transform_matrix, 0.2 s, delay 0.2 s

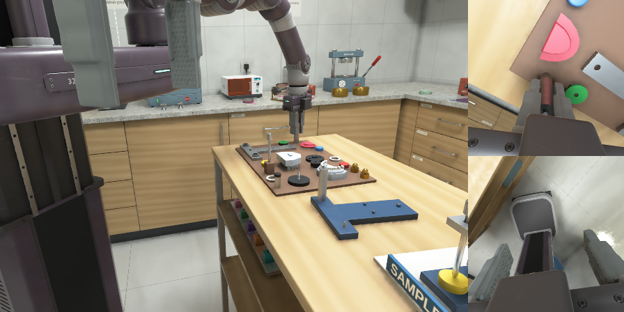R 315 -151 1166, 0 0 -100, 0 -100 0, 94. L 222 680 914, 1 0 -100, -45 -89 -1, 17. Base. Camera 489 -351 1187, -42 85 -33, 90 44 -3
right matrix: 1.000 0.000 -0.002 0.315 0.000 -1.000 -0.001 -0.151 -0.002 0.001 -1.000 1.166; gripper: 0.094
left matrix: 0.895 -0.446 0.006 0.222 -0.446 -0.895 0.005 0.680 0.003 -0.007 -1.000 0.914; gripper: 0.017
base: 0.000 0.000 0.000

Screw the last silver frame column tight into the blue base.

right matrix: 1.000 0.000 -0.001 0.315 0.000 -1.000 0.000 -0.151 -0.001 0.000 -1.000 1.166
left matrix: 0.947 -0.322 0.005 0.240 -0.322 -0.947 0.009 0.640 0.001 -0.010 -1.000 0.951; gripper: 0.000
